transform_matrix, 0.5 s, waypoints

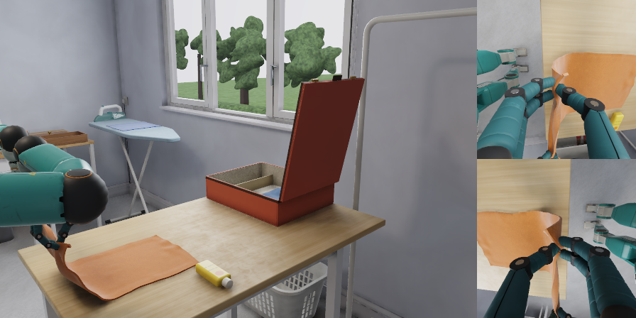R 342 -85 193, 13 0 -99, -99 -2 -13, 0, tips 0 -3 145, 12 11 146, -12 11 146. L 348 107 193, 13 1 -99, 99 -3 13, 0, tips 0 6 146, 12 -10 146, -12 -10 146. Base. Camera 97 -1058 624, 63 74 -25, 76 -65 -1
right matrix: 0.024 -0.991 0.129 0.342 -1.000 -0.024 0.002 -0.085 0.001 -0.129 -0.992 0.193; gripper: 0.000; thumb: 0.000 -0.003 0.145; index: 0.012 0.011 0.146; middle: -0.012 0.011 0.146
left matrix: 0.030 0.991 0.132 0.348 0.999 -0.031 0.009 0.107 0.013 0.131 -0.991 0.193; gripper: 0.000; thumb: 0.000 0.006 0.146; index: 0.012 -0.010 0.146; middle: -0.012 -0.010 0.146
base: 0.000 0.000 0.000

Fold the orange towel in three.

right matrix: 0.025 -0.995 0.098 0.329 -1.000 -0.025 0.002 -0.085 0.000 -0.098 -0.995 0.180; thumb: 0.000 0.023 0.127; index: 0.012 -0.010 0.136; middle: -0.012 -0.009 0.136
left matrix: 0.030 0.994 0.104 0.334 0.999 -0.031 0.009 0.106 0.012 0.104 -0.995 0.181; thumb: 0.000 -0.023 0.127; index: 0.012 0.013 0.135; middle: -0.012 0.011 0.136
